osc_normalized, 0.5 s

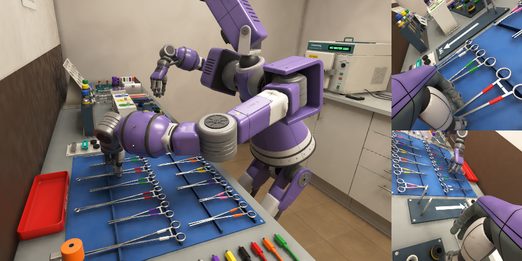R 298 -436 167, 0 0 -100, 71 70 0, 28, tips 15 25 125, 24 68 125, 6 68 125, -10 40 66. L 567 4 20, 0 0 -100, 0 100 0, 13, tips 15 -31 125, 24 -59 126, 6 -58 125, -10 -40 65. Base. Camera 620 762 462, -37 -85 -37, -92 39 3

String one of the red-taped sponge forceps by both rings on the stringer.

[0.000, 0.000, 0.000, 0.000, 0.000, 0.000, 0.41, 0.000, 0.000, 0.000, 0.000, 0.000, 0.000, 0.000, 0.000, 0.000, 0.000, 0.000, 0.000, -0.067, -0.124, 0.240, 0.000, 0.000, 0.000, 1.00, 0.000, 0.000, 0.000, -0.001, 0.008, 0.000, -0.005, 0.011, -0.002, 0.000, -0.001, -0.026, 0.000, 0.000, 0.000]
